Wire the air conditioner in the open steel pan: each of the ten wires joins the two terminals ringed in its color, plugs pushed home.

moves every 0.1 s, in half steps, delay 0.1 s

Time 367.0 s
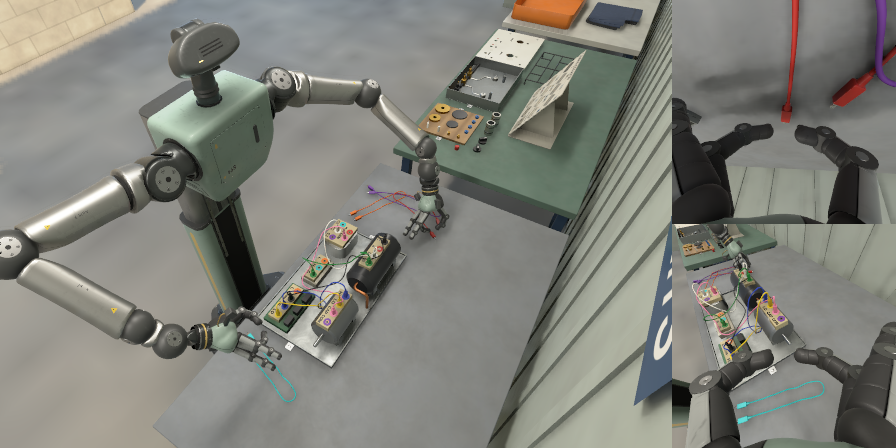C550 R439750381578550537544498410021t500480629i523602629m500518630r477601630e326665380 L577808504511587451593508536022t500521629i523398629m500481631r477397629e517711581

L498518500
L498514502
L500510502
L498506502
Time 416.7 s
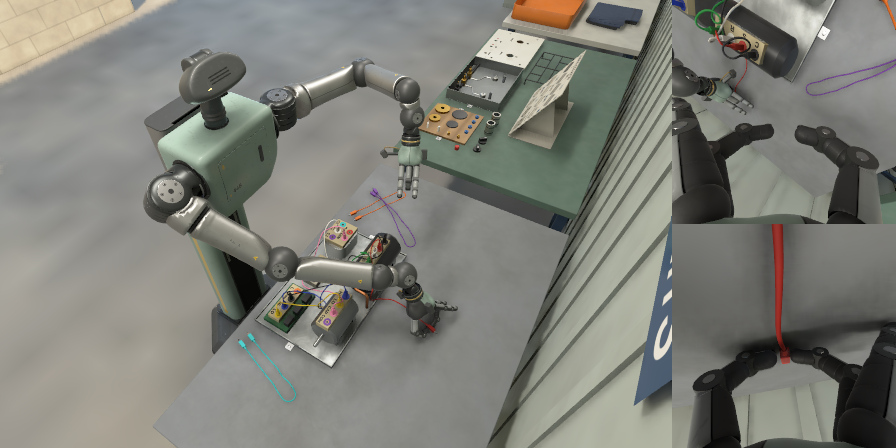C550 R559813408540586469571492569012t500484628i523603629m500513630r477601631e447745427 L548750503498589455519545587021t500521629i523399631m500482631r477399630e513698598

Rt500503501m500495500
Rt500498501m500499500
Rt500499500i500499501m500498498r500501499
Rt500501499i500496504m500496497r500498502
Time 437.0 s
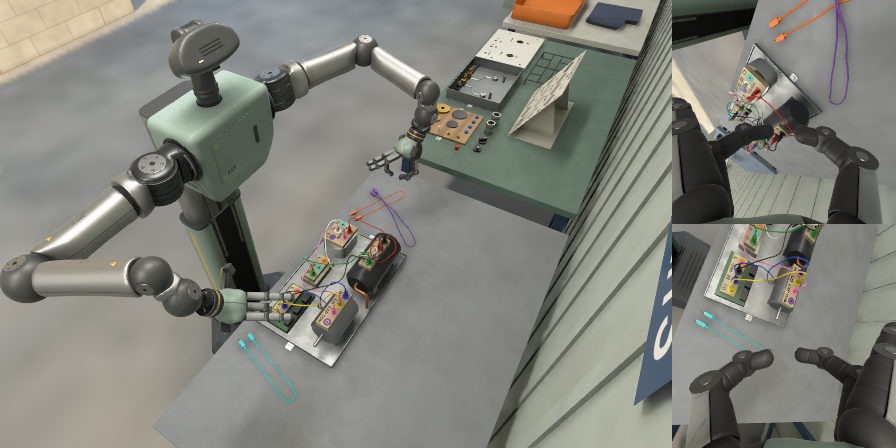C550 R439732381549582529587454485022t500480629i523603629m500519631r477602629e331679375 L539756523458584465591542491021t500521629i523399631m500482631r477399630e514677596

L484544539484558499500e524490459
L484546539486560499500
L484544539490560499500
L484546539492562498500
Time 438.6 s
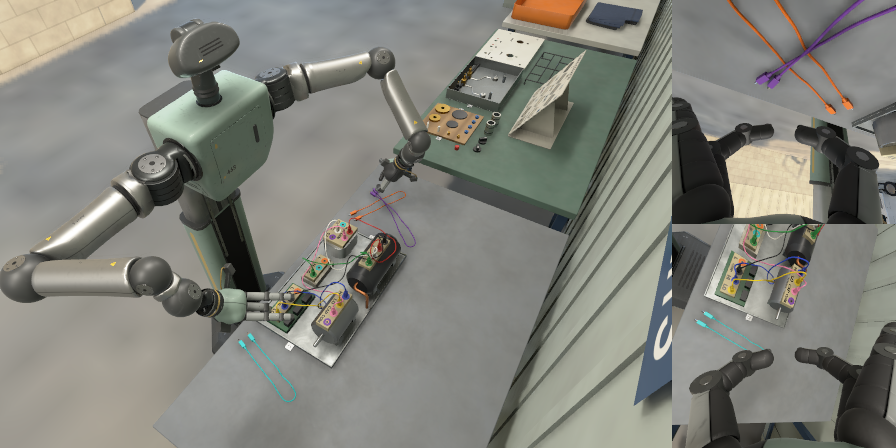C550 R439732380549582529587454485022t500480629i523603629m500519631r477602629e331678375 L529789551456586526465510407021t500521629i523399631m500482631r477399630e526676573

L489532525496562500500e507510484
L490532527498558500500e504522494
L490532527500546500500e500528498
L489530525500534500500e502520496
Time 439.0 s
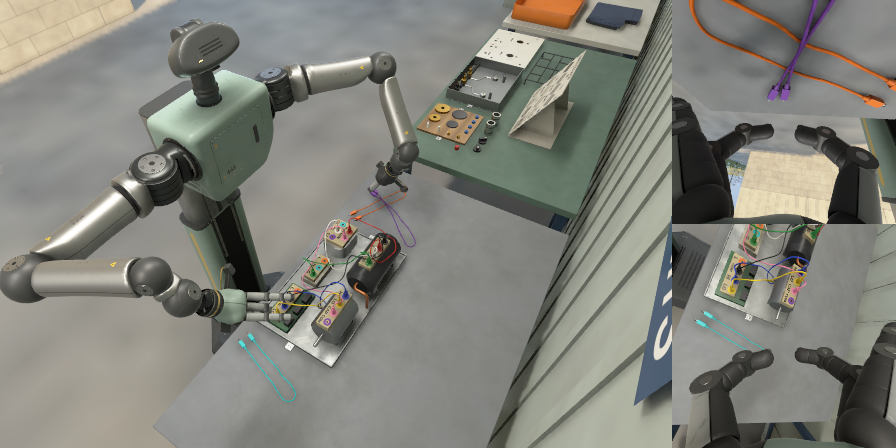C550 R439732380549582529587454485022t500480629i523603629m500519631r477602629e331678375 L527797557470586541428508431021t500521629i523399631m500482631r477399630e526679570

L493518516500518500500
L496506506500506500500
hold
hold
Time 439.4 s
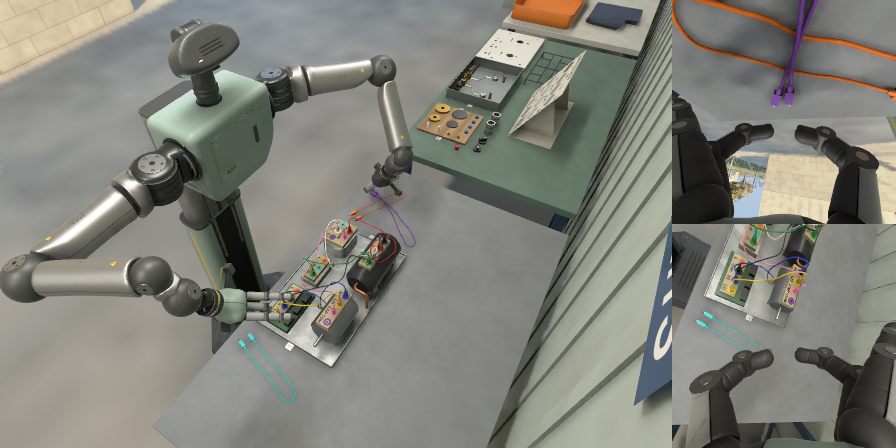C550 R439732381549582529587454485022t500480629i523603629m500519631r477602629e331678375 L526800559475586544420508440021t500521629i523399631m500482631r477399630e527682570

L492510498500496500500
L486520497500494500500
L486528495500494500500e500526494
L488532495498496500500e498534500
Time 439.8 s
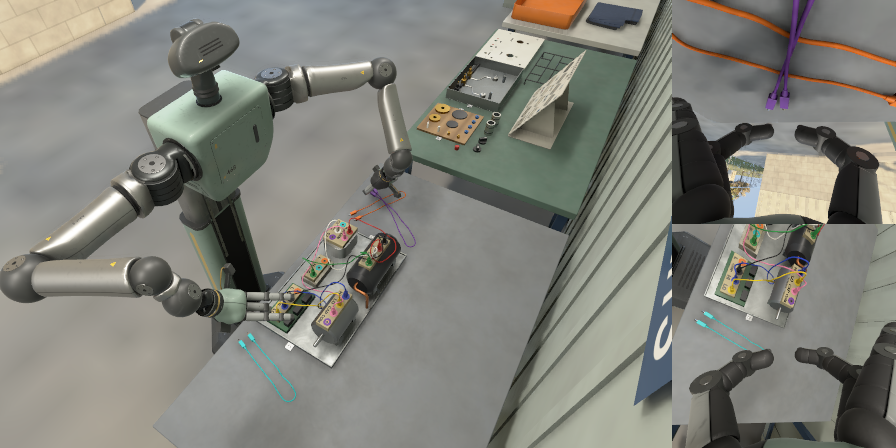C550 R439732380549582529587454485022t500480629i523603629m500519631r477602629e331678375 L524803558474586544422508438021t500521629i523399631m500482631r477399630e527683569

L492534500
L496528502
L498520502
L498512500500498498500
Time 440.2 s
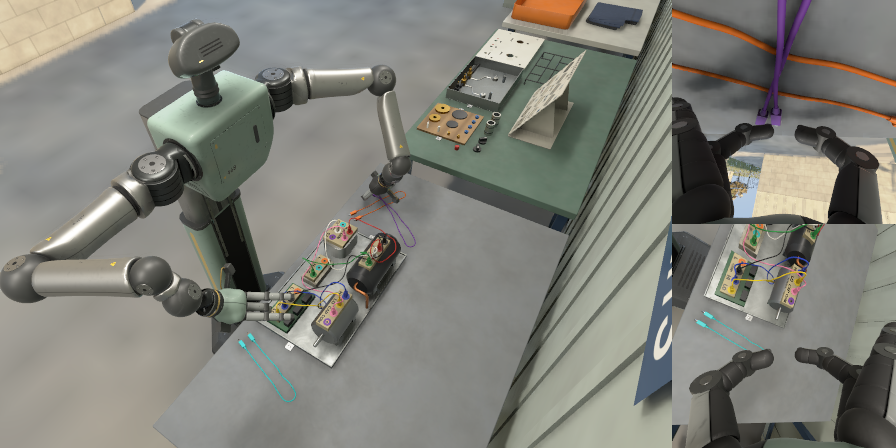C550 R439732381549582529587454485022t500480629i523603629m500519631r477602629e331679375 L523810558473586543423507437021t500521629i523399631m500482631r477399630e527689568

L496506496500494498500
L492502492500490500500
L487500489500484500500
L485500487500480500500
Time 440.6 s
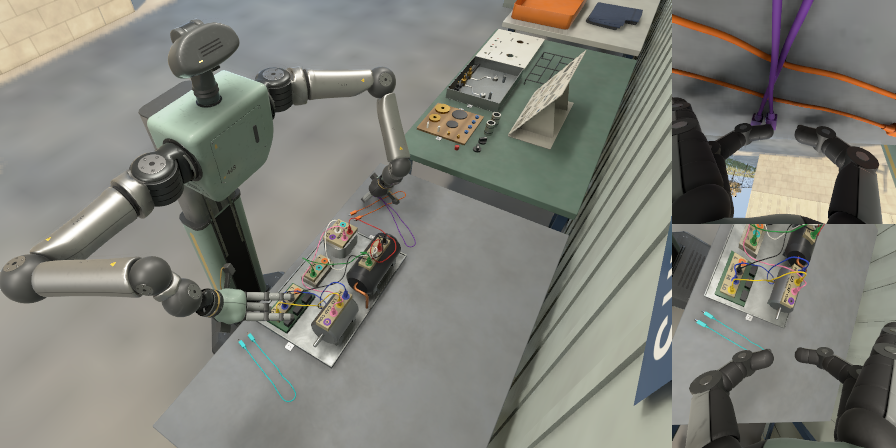C550 R438732380549582529587454485022t500480629i523603629m500519631r477602629e331679375 L522811556471586541428508431022t500521629i523399631m500481630r477399630e527691568

L485502487500480500500
L487498489500482500500
L502492496500488500500
L516486503
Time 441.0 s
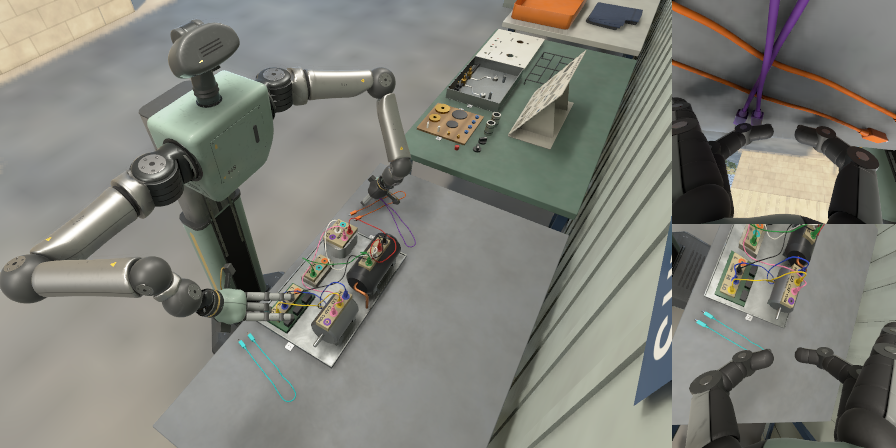C550 R439732380549582529587454485022t500480629i523603629m500519631r477602629e331679375 L520811554466586537437508423022t500521629i523399631m500481631r477399630e526691568

L514488503
hold
hold
hold
L499498520498522500500
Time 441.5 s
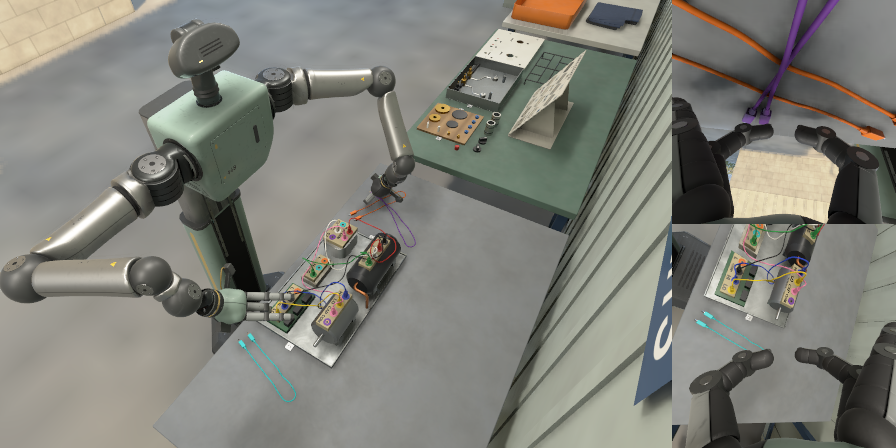C550 R439732380549582529587454485022t500480629i523603629m500519631r477602629e331679375 L522809554465586537437508423022t500521629i523399631m500481631r477399630e526690569

L500500536498540500500
L498508530500532500500
L497514512
L498514504
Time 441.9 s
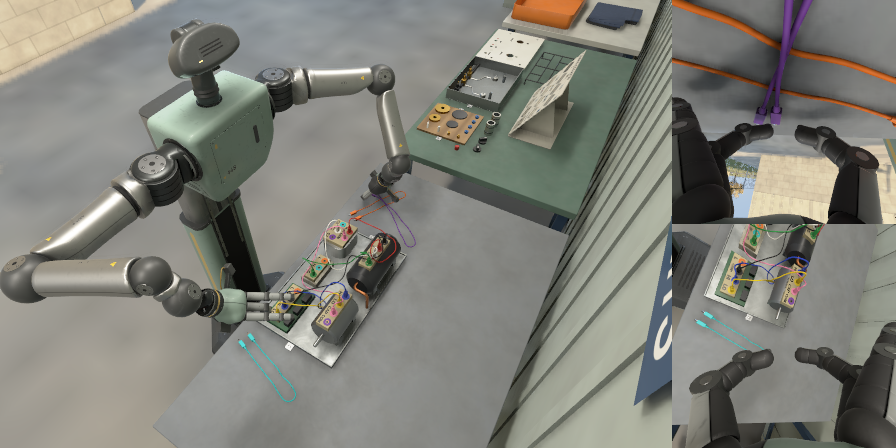C550 R438732381549582529587454485022t500480629i523603629m500519631r477602629e331679375 L522810559474586543423508437022t500521629i523399631m500481631r477399630e526690569

L500510500
L496508496500494500500
L491508490498490500500m500499502
L487506489498486500500m500498503
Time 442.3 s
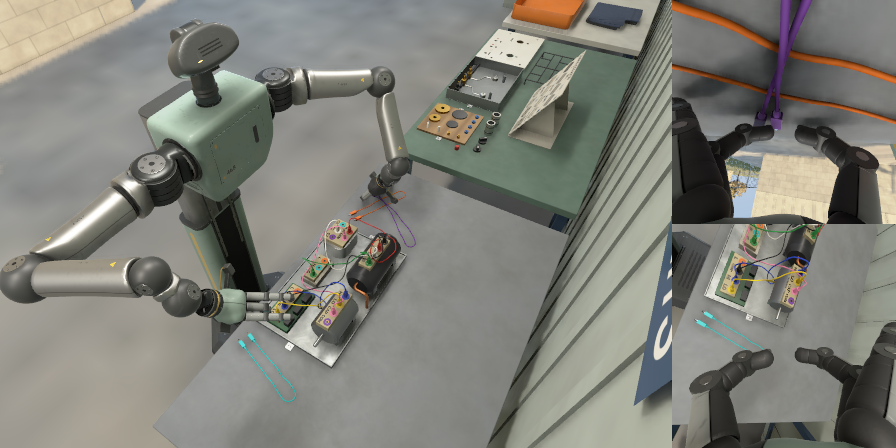C550 R438732380549582529587454485022t500480629i523603629m500519631r477602629e331679375 L522812559473586543425508435021t500521629i523399631m500482628r477399630e526691569

L485506487498480500500
L483506485500478502500m500499504
L483506487500480502500
L498496494498486500500m500499505
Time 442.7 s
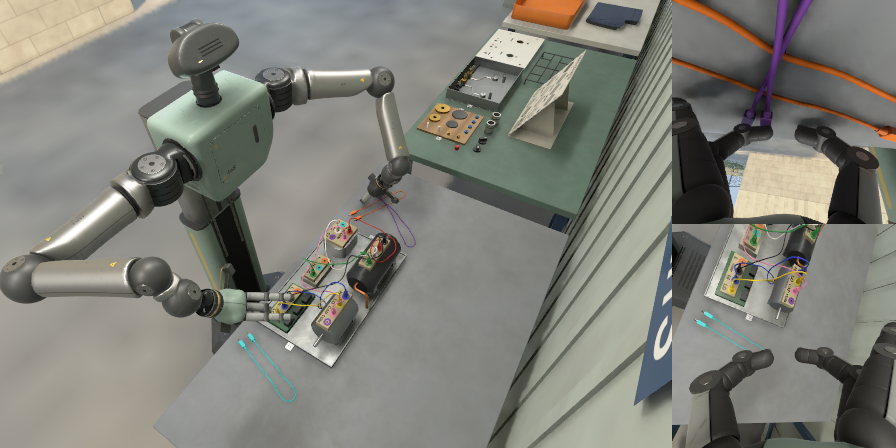C550 R438732380549582529587454485022t500480629i523603629m500519631r477602629e331679375 L519812556467586539434508425022t500521629i523399631m500481629r477399630e526692569

L512488501
L512490503
L504494502500500502500m500501499
Lm500501498
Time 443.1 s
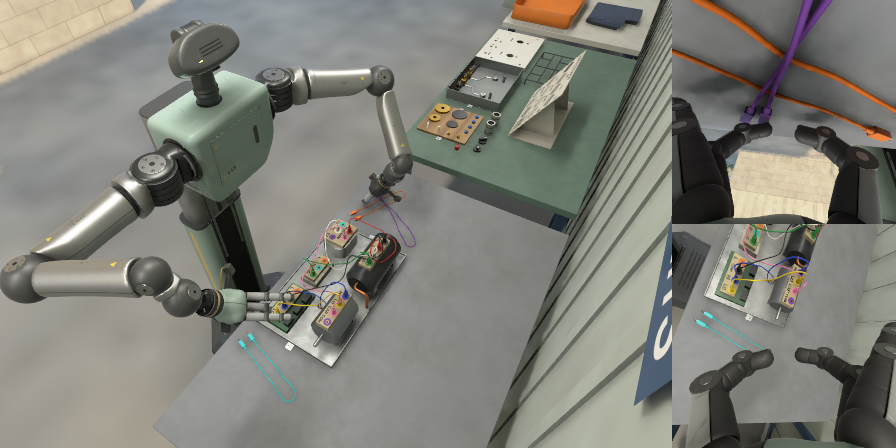C550 R439732381549582529587454485022t500480629i523603629m500519631r477602629e331679375 L521810555466587536437508423023t500521629i523399630m500480633r477398630e526691571

hold
L498498504500498500500
L499498518500482500500m500500499
L500498532500466500500
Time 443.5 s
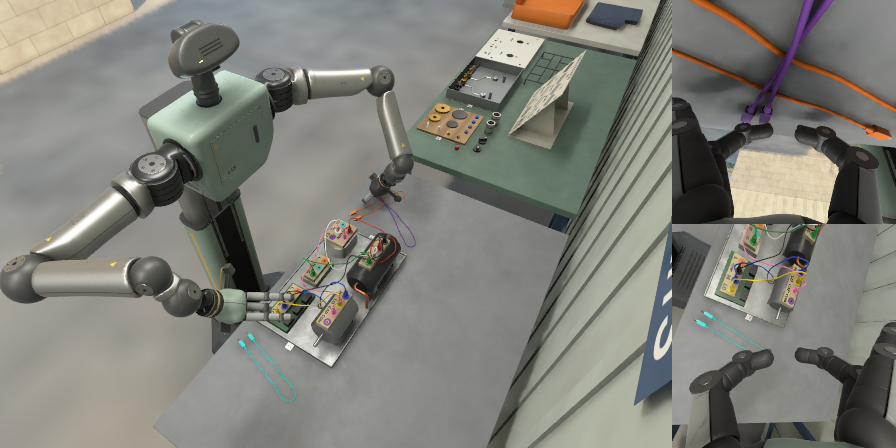C550 R439732380549582529587454485022t500480629i523603629m500519631r477602629e331679375 L521810555465586537437508422022t500521629i523399630m500481632r477398630e526691571

L500502536500462500500
L500506528500470498500e486510535
L499510514500482498500e491514519
L498514504500494500500
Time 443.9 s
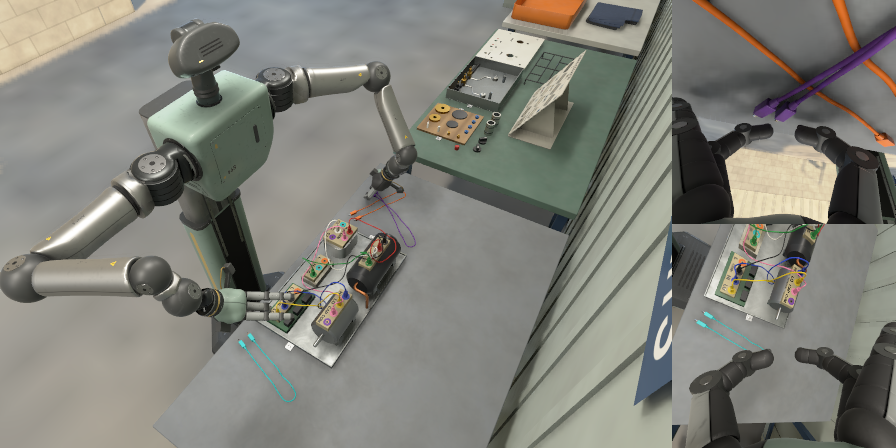C550 R439732381549582529587454485022t500480629i523603629m500519631r477602629e331679375 L521810562458586527458508410022t500521629i523399630m500481631r477398630e523692579

L500514500
L498510500
L498506500
Li500498499
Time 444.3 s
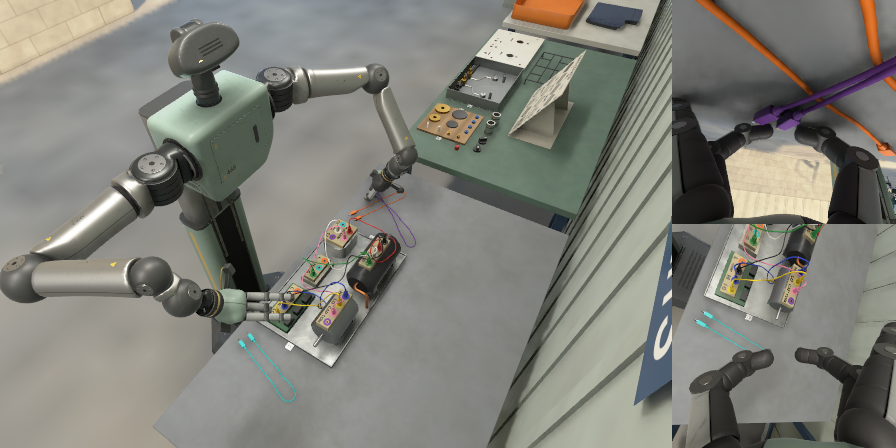C550 R439732380549582529587454485022t500480629i523603629m500519631r477602629e331678375 L521813562457586526460508409021t500520628i523398630m500481631r477398630e522694579

L496504498i500498498
L492504492
L483504485t500502502i500500499
L477502479t500504503i500501501
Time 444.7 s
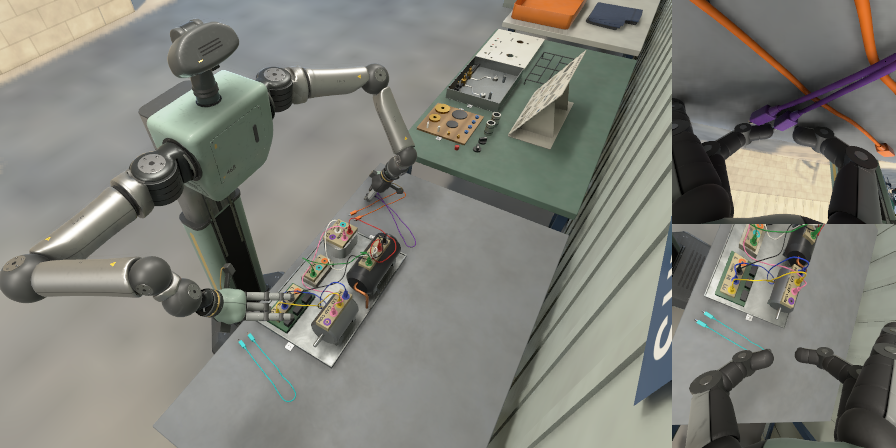C550 R439732381549582529587454485022t500480629i523603629m500519631r477602629e331678375 L520813561457586526460508409019t500518627i523397628m500481631r477398630e523694579

L475502477
L477502479t500505504
L485502489t500506504
L492502496t500506504
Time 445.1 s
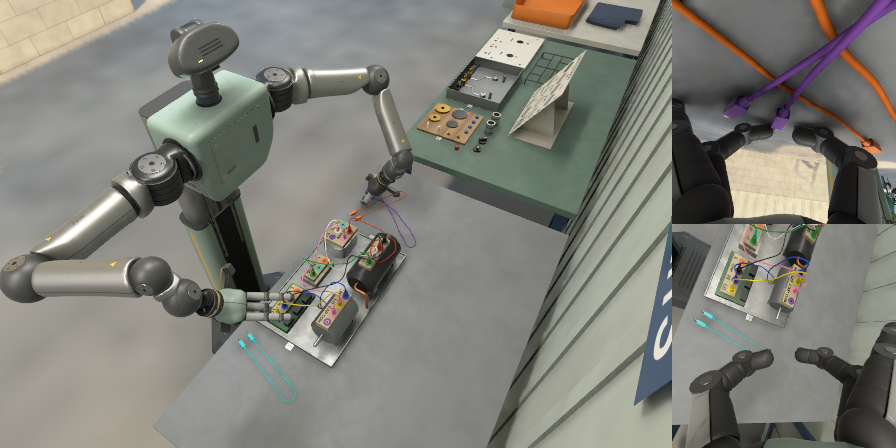C550 R438732380549582529587454485022t500480629i523603629m500519631r477602629e331678375 L516813557457586526460508409019t500518627i523397629m500481631r477398630e523694578

Lt500506504
Lt500506504
Lt500507505
L501500510
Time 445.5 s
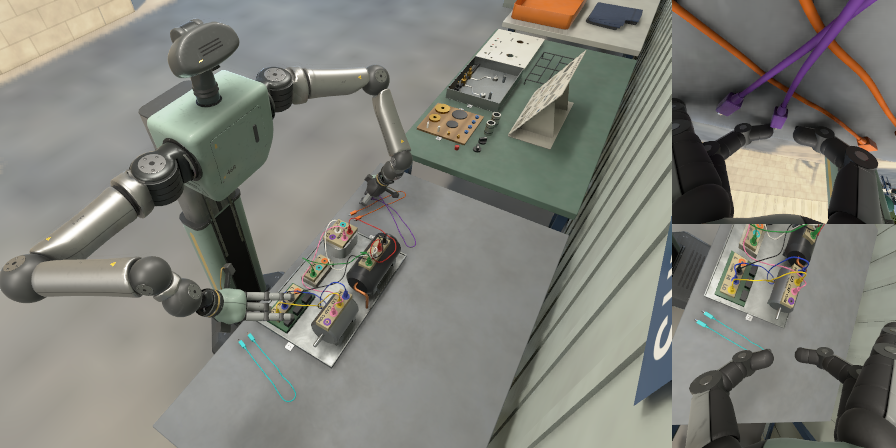C550 R439732380549582529587454485022t500480629i523603629m500519631r477602629e331678375 L515813556457586526460507408020t500519628i523397629m500481631r477398630e523694578

L503496516
R498498502 L501498514
hold
Lt500502501
